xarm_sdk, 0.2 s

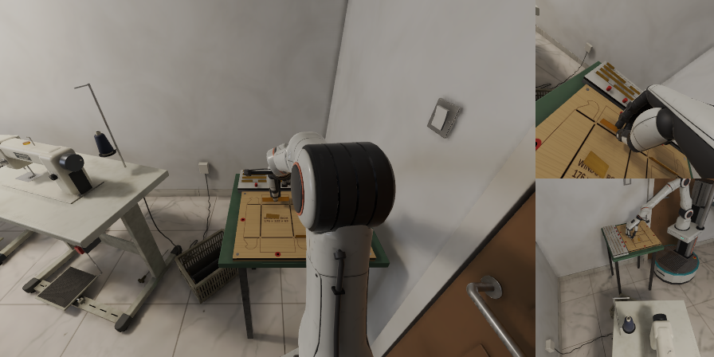R 666 -186 865, -1 -3 -100, 92 -39 0, 0, tips 22 58 176, 33 76 178, 9 76 177, -14 61 80, -31 59 73. Base. Head -23 36. Camera 22 122 1473, 75 -32 -59, -39 -92 0
arm.set_servo_cartesian([665.9, -186.2, 865.1, 179.8, 2.0, 67.1])
arm.set_gripper_position(0)
arm.move_thumb(21.6, 58.0, 175.7)
arm.move_index(33.3, 76.0, 177.7)
arm.move_middle(8.6, 76.0, 177.1)
arm.move_ring(-14.2, 60.6, 79.6)
arm.move_little(-31.0, 59.1, 72.5)
base.move(0.0, 0.0, 0.0)
head.move(-22.9, 35.9)

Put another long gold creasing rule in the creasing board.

arm.set_servo_cartesian([665.9, -185.6, 861.4, 180.0, 2.0, 67.1])
arm.move_thumb(23.2, 73.7, 169.8)
arm.move_index(31.8, 68.7, 174.4)
arm.move_middle(8.1, 68.5, 173.6)
arm.move_ring(-14.4, 60.9, 79.2)
arm.move_little(-30.4, 59.1, 72.5)
